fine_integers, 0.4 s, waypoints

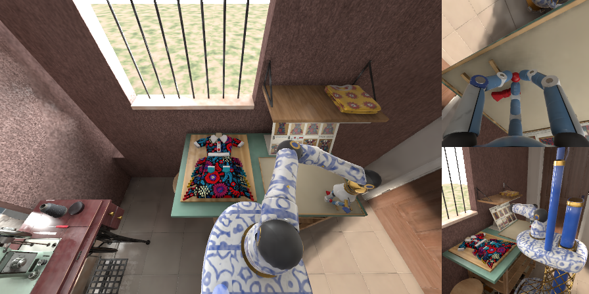R 282 -436 42, 1 -2 -100, 82 57 0, 15, tips 0 -15 146, 14 8 147, -12 7 147. Base. Head 0 52. Camera 15 150 829, 62 0 -78, 0 -100 0
28195,-43626,4171,14478,27696,-144,1462,0,-1513,14647,1404,827,14679,-1247,745,14656,0,0,0,16,9000

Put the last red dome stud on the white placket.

31672,-29727,7243,14764,27606,-189,6,0,-1306,14515,1051,566,14525,-1050,643,14521,3,-11,0,34,9002
